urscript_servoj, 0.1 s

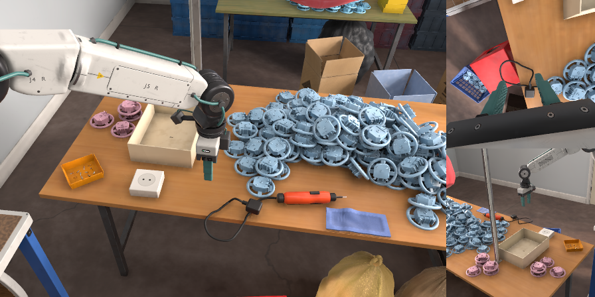R joints -35 38 81 0 61 38, 799 370 171, -1 0 -100, 5 100 0, 52. Camera 889 -287 840, -7 74 -67, 99 10 1
servoj([-0.6154, 0.6598, 1.4167, 0.0062, 1.0710, 0.6660])
rq_move(134)

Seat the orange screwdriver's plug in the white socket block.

servoj([-0.5710, 0.7857, 1.2693, 0.0020, 1.0848, 0.6323])
